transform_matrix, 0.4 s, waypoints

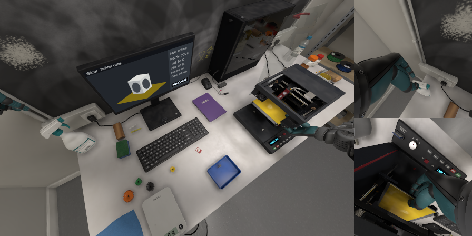R 639 -531 145, 78 62 -6, -5 -4 -100, 16, tips 15 33 124, 24 64 126, 6 64 126, -10 43 56. L 360 549 394, 22 -10 -97, 11 -99 13, 9, tips 15 -30 124, 15 -64 126, 6 -44 74, -10 -40 65. Base. Camera 225 11 713, 49 8 -87, 16 -99 0
right matrix: 0.620 -0.047 0.784 0.639 -0.785 -0.041 0.618 -0.531 0.003 -0.998 -0.063 0.145; gripper: 0.016; thumb: 0.015 0.033 0.124; index: 0.024 0.064 0.126; middle: 0.006 0.064 0.126; ring: -0.010 0.043 0.056
left matrix: 0.969 0.110 0.221 0.360 0.135 -0.986 -0.102 0.549 0.207 0.129 -0.970 0.394; gripper: 0.009; thumb: 0.015 -0.030 0.124; index: 0.015 -0.064 0.126; middle: 0.006 -0.044 0.074; ring: -0.010 -0.040 0.065
base: 0.000 0.000 0.000

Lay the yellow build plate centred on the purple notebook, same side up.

right matrix: 0.619 -0.045 0.784 0.630 -0.785 -0.041 0.618 -0.538 0.004 -0.998 -0.061 0.148; gripper: 0.000; thumb: 0.017 0.048 0.119; index: 0.022 0.053 0.123; middle: 0.005 0.055 0.122; ring: -0.010 0.042 0.056
left matrix: 0.968 0.111 0.223 0.360 0.136 -0.985 -0.103 0.549 0.208 0.131 -0.969 0.394; gripper: 0.008; thumb: 0.015 -0.030 0.125; index: 0.015 -0.064 0.125
